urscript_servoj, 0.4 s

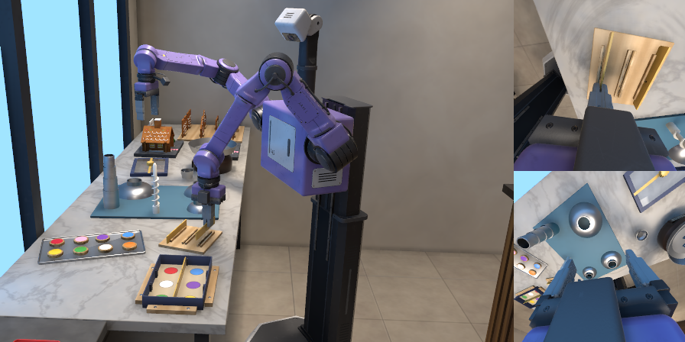R joints 157 61 35 88 74 123 -167, 477 -437 311, 0 0 -100, -66 -75 0, 94. L joints 148 -11 28 117 -3 -35 97, 397 56 65, 0 0 -100, 75 -67 0, 2. Torso joints 706. Base. Camera 859 1482 723, -38 -87 -31, -92 39 3
servoj([2.7418, 1.0652, 0.6081, 1.5335, 1.2889, 2.1479, -2.9136]) # right
rq_move(0) # right
servoj([2.5817, -0.1892, 0.4893, 2.0361, -0.0578, -0.6188, 1.6990]) # left
rq_move(250) # left
set_torso([0.706])
set_base([0.000, 0.000, 0.0000])

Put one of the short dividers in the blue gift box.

servoj([2.7429, 1.0665, 0.6075, 1.5342, 1.2881, 2.1479, -2.9139]) # right
servoj([2.5301, 0.1379, 0.3432, 1.9906, -0.3078, -0.7620, 1.2026]) # left
rq_move(255) # left
set_base([0.000, 0.000, 0.0005])
